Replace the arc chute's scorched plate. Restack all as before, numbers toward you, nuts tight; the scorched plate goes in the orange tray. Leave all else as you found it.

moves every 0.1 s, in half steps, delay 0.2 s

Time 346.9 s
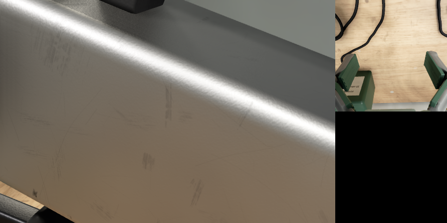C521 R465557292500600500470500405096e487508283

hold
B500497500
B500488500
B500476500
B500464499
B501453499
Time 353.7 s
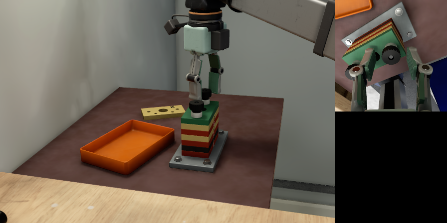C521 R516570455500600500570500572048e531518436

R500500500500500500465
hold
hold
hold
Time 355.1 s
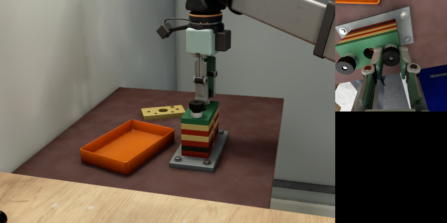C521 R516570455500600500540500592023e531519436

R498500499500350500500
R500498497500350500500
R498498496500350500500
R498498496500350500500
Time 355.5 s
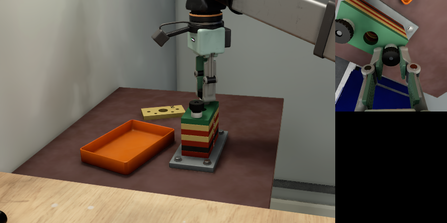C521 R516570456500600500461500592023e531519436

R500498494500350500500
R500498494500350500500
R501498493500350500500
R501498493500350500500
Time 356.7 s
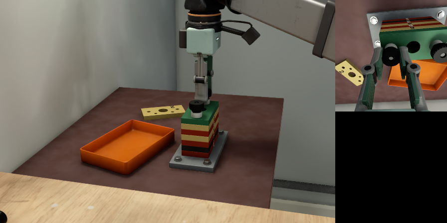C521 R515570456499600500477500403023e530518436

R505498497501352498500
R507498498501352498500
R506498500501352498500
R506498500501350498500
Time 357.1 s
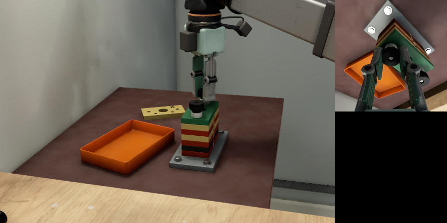C521 R515570455499600500557500418023e530518436

R504496501503350500500
R504496501503352500500
R503496500502366501500
R502496501502386501510
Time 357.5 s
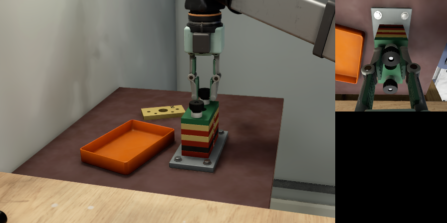C521 R515570455500600499599500487023e530518436

R502496501502424501500
hold
hold
R500502500500500500500
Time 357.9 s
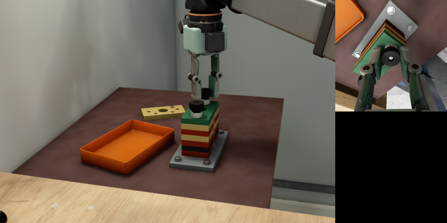C521 R516570455500600500590500545033e531518436

R500502500500530500500
R500502500500562500500
R500500500500600500500
R500500500500624500500
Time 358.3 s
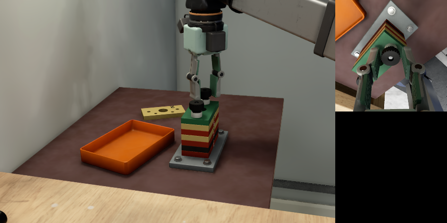C521 R516570455500600500591500540033e531518436

R500500500500640500500
R500500500500646500500
R500500500500648500500
R500500500500650500500
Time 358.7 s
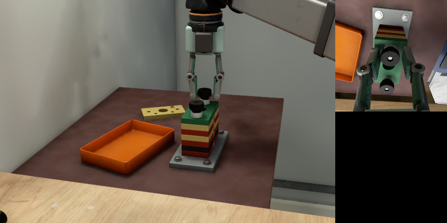C521 R516570455500600500597500474033e531518435

R500500500500650500500
R500500500500650500500
R500500500500650500500
R500500500500650500500
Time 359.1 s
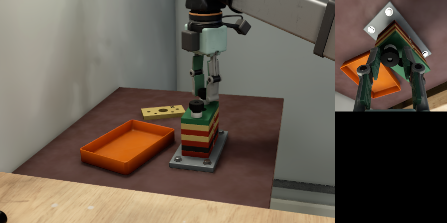C521 R516570455500600500546500411033e531518435

R500500500500648500500
R500500500499648502500
R500500500499648502500
R500500500500650500500
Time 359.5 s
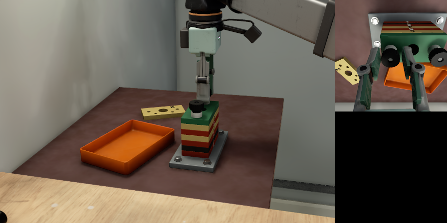C521 R516570455500600500465500406033e531518435

R500500500500650500500
R500500500500650500500
R500500500500650500500
R500500500500650500500
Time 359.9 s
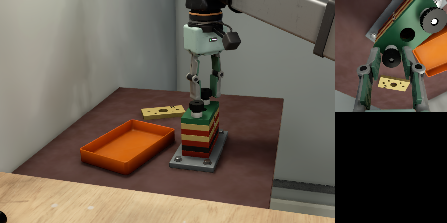C521 R516570455500600500407500463033e531518436

R500500500500650500500
R500500500500650500500
R500500500500648500500
R500500500500648500500
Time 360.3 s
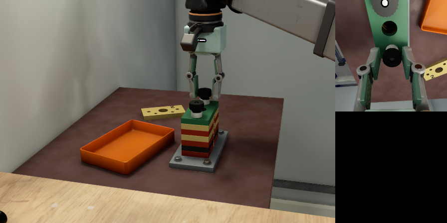C521 R516570455500600500411500545033e531518436

R500500500500648500500
R500500500500650500500
R500500500500650500500
R500500500500648500500
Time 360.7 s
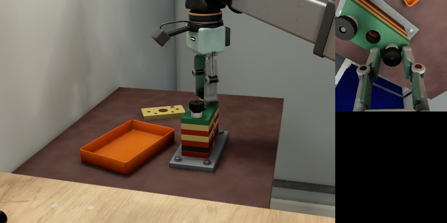C521 R516570455500600500463500593033e531518436

R500500500500634500500
R501500498500614500500
R500500500500576500500
hold
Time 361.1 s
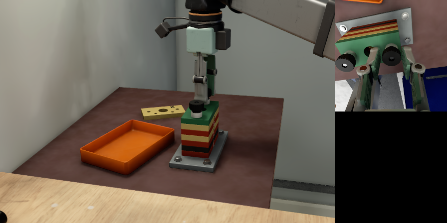C521 R516570455500600500550500587033e531518436

hold
R500500500500504500486
hold
hold
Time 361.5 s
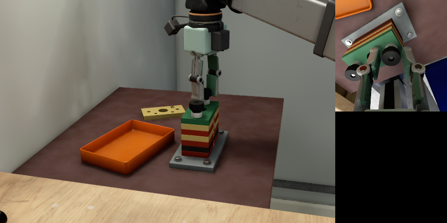C521 R516570455500600500570500572033e531518436

hold
hold
hold
R500500500500500500493
R500500500500500500504
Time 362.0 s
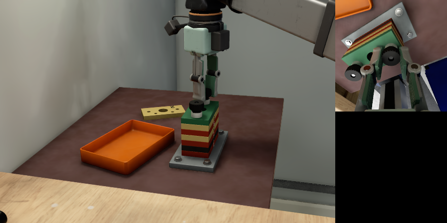C521 R516570455500600500570500571025e531518436

hold
hold
hold
hold
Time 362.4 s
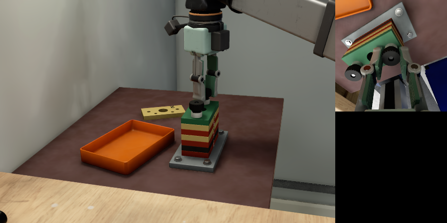C521 R516570455500600500570500571025e531518436

R500500500500470500500
R500500500500436500500
R500500500500398500500
R500500500500374500500
R498500499500360500500
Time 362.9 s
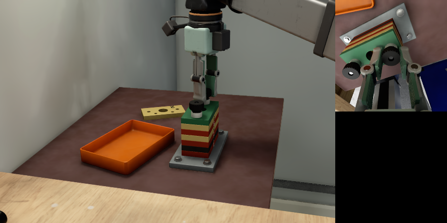C521 R516570455500600500564500577025e531518436

R500500497500354500500
R500500497500352500500
R500500497500350500500
R500500497500350500500
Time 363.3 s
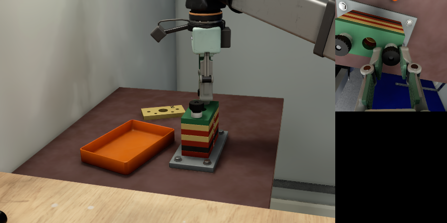C521 R516570456500600500491500600025e531518436

R500500494500350500500
R500498494500350500500
R500498494500350500500
R501500493500350500500
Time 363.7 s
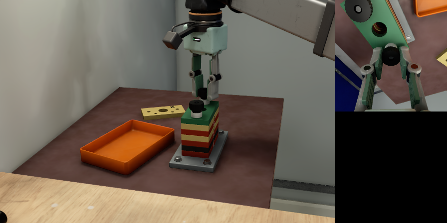C521 R516570456500600500420500560025e530518436

R502500494498350499500
R502500494498350499500
R504500493498350499500
R504500493498350499500
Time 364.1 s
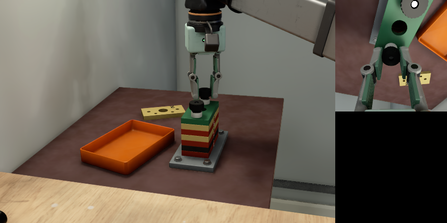C521 R515570456500600501402500481025e531518436

R505500494498352499500
R505500494500352497500
R505500494500350497500
R507498495500350497500
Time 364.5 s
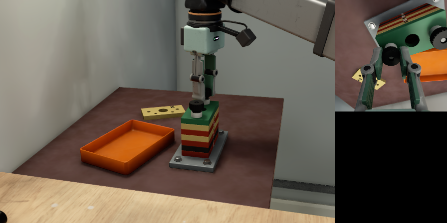C521 R515570456499600500448500414025e531518436

R505498497501350498500
R505500497501350498500
R505500497501350498500
R504500498501352498500
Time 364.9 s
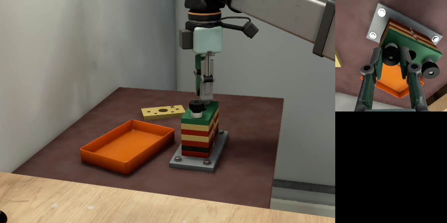C521 R515570455499600500529500404025e530518436

R506500500501352498500
R506500500501352498500
R504500501500352500500
R503500500500366500500
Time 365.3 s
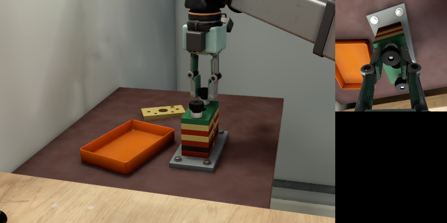C521 R515570455500600500590500457025e530518436

R503500500500386500510
R503500500500424500508
hold
R500500500500484500500
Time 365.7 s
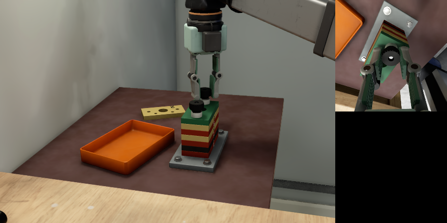C521 R516570455500600500595500531025e531518436

R499500502500500500500
R500500500500530500500
R500500500500564500500
R500500500500600500500
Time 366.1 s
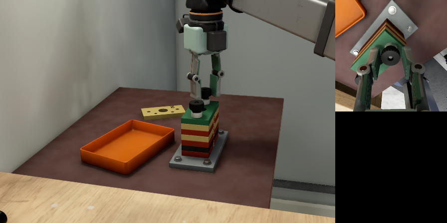C521 R516570455500600500588500548033e531518436

R500500500500624500500
R500500500500638500500
R500500500500646500500
R500500500500648500500
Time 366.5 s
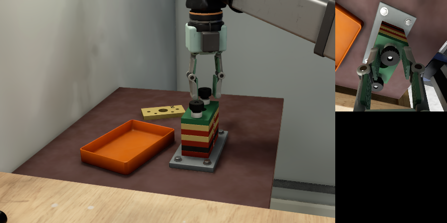C521 R516570455500600500600500504033e531518436

R500500500500650500500
R500500500500650500500
R500500500500650500500
R500500500500650500500
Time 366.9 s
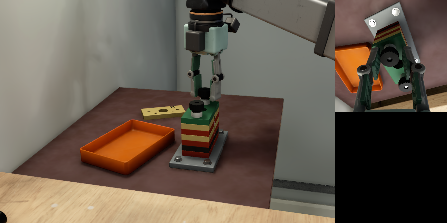C521 R516570455500600500571500430033e531518435

R500500500500650500500
R500500500500648500500
R500500500500648500500
R500500500500648500500
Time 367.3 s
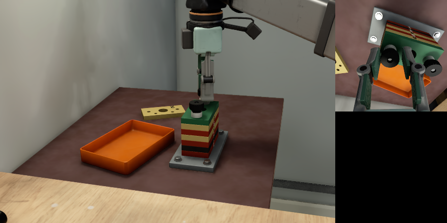C521 R516570455500600500495500400033e531518435

R500500500500650500500
R500500500499650502500
R500500500499650502500
R500500500499650502500
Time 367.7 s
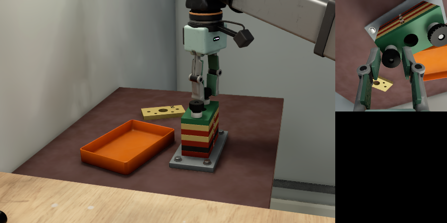C521 R516570455500600500423500436033e531518435

R500500500500650500500
R500500500500650500500
R500500500500648500500
R500500500500648500500
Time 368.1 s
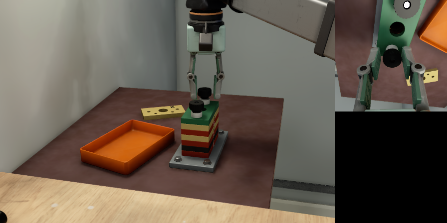C521 R516570455500600500401500515033e531518435

R500500500500650500500
R500500500500650500500
R500500500500650500500
R500500500500650500500
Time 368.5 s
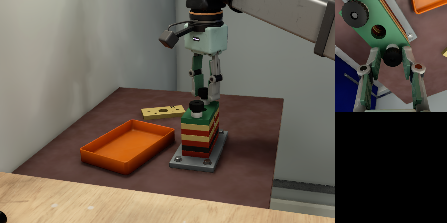C521 R516570455500600500445500583033e531518435

R500500500500646500500
R500500500500634500500
R500500500500614500500
R500500500500576500500
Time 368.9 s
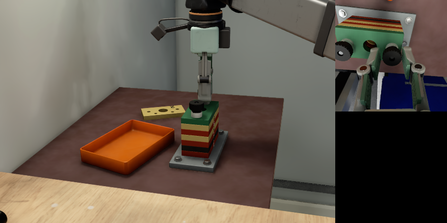C521 R516570455500600500525500597033e531518435

hold
hold
R500500500500504500486
hold
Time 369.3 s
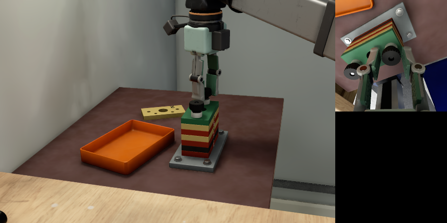C521 R516570455500600500567500574033e531518436

hold
hold
hold
hold
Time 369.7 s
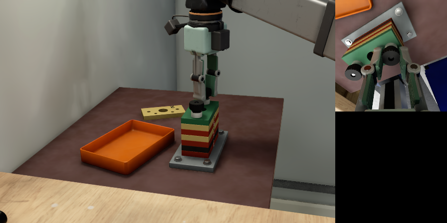C521 R516570455500600500570500572024e531518436

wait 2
R500500500500470500500
R500500500500436500500
R500500500500398500500
R500500500500374500500
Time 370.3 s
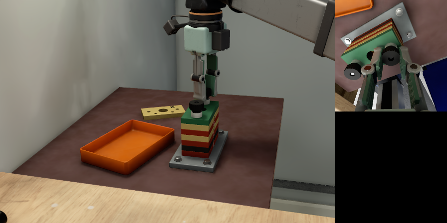C521 R516570455500600500564500577024e531518436

R498500499500360500500
R498500499500354500500
R498500499500352500500
R498500496500350500500
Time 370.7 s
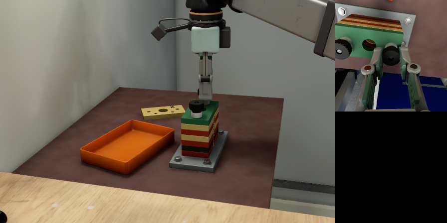C521 R516570455500600500511500599024e531518436

R498500496500350500500
R499498494500350500500
R499498494500350500500
R500498494498350499500
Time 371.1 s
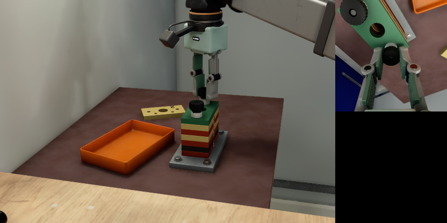C521 R516570456500600501427500568024e531518436

R501500493498350499500
R501500493498350499500
R504500493498350499500
R504500493498350499500
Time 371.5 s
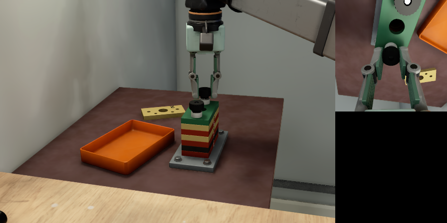C521 R516569456500600501400500491024e531518436

R504500493498350499500
R504500493500352497500
R505500494501352498500
R505500494501350498500
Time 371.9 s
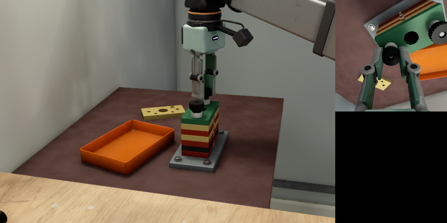C521 R515569456499600500440500420024e530518436

R507498495501350498500
R507498495501350498500
R505498497501350498500
R507500498501352498500
